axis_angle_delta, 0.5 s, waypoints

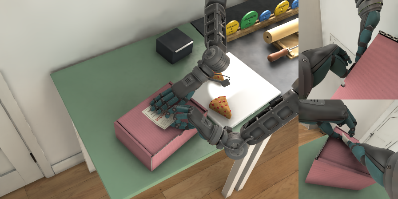R 526 0 61, 24 -4 -97, 96 -15 24, 30, tips 55 104 75, 26 144 97, 4 154 101, -18 145 97. L 606 55 125, 59 -71 -39, 0 48 -88, 22, tips 16 -27 125, 24 -63 125, 6 -63 125, -10 -41 66. Base. Camera 1029 504 1009, -37 -50 -79, -80 60 -1

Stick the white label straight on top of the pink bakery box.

right position: -0.3 -0.2 -0.8; rotation: 0.14 0.99 -0.01 2.5; gripper: 1.5; thumb: 0.0 0.0 0.0; index: 0.0 -0.1 0.0; middle: 0.0 -1.1 1.1; ring: 0.1 -0.4 0.4
left position: -0.4 3.6 0.4; rotation: -0.59 -0.70 -0.41 0.1; gripper: 2.0; thumb: -0.3 -0.2 0.0; index: 0.0 0.0 0.0; middle: 0.0 0.0 0.0; ring: 0.0 0.0 -0.1
base: 0.0 0.0 0.0
